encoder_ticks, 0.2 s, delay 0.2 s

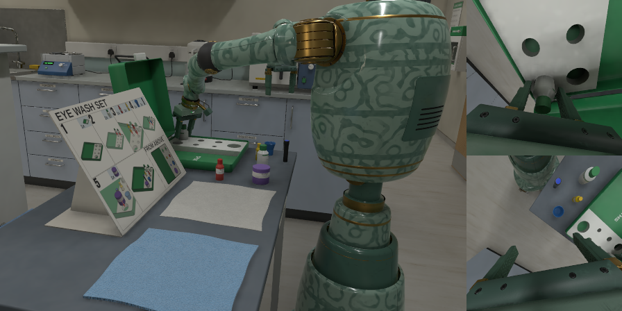R joints 108 14 -99 102 -110 98 -124, 412 -8 1052, 0 0 -100, 0 100 0, 110. L joints 87 24 -110 52 102 -63 61, 657 265 869, 28 6 -96, -18 98 1, 50. Torso joints 356. Base. Camera -638 1033 1249, 75 -59 -30, -61 -79 3
3276,2211,922,3204,798,3168,632,110,3037,2327,798,2635,3211,1330,2743,50,356,0,0,2048

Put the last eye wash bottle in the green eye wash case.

3276,2211,922,3205,798,3168,632,110,3049,2335,799,2654,3212,1319,2756,50,357,0,0,2048
